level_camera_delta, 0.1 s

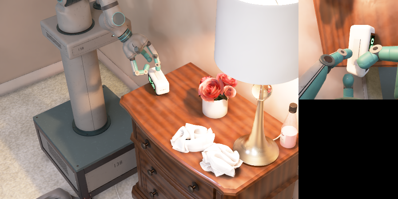R -44 1219 1724, 63 77 -15, -75 64 17, 19, tips 0 0 179, 25 14 132, -25 14 132. Camera 2033, -4 63 78, 100 6 0

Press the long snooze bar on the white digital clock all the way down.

R500499500500500500499t500500500i500500500m501499500
